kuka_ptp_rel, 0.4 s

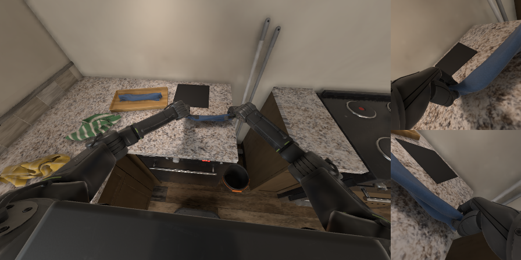R joints 45 27 -55 76 26 -54 36, 642 -144 963, 8 1 -100, 99 15 8, 0, tips 15 44 99, 21 52 106, 3 48 105, -10 43 102, -23 45 92. L joints 49 24 -64 79 19 -61 57, 628 105 962, 9 0 -100, -100 0 -9, 0, tips 10 -44 99, 18 -51 106, 2 -52 107, -11 -44 102, -23 -45 91. Torso joints 882. Base. Head 6 54. Camera 128 7 1542, 58 6 -81, 10 -100 0

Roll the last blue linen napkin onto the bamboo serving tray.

R: PTP_REL {A1 0.18, A2 0.08, A3 0.16, A4 0.32, A5 0.19, A6 -0.44, A7 -0.12}
R: SET_middle({middle_x 0.5, middle_y -1.0, middle_z 0.3})
L: PTP_REL {A1 0.15, A2 0.17, A3 0.17, A4 0.42, A5 0.24, A6 -0.40, A7 -0.17}
L: SET_thumb({thumb_x 0.1, thumb_y -2.3, thumb_z -0.3})
L: SET_index({index_x -0.6, index_y 1.2, index_z -0.4})
L: SET_middle({middle_x 0.2, middle_y 1.4, middle_z 0.2})
L: SET_ring({ring_x 0.0, ring_y 0.9, ring_z 0.0})
L: SET_little({little_x -0.1, little_y 1.5, little_z 0.0})
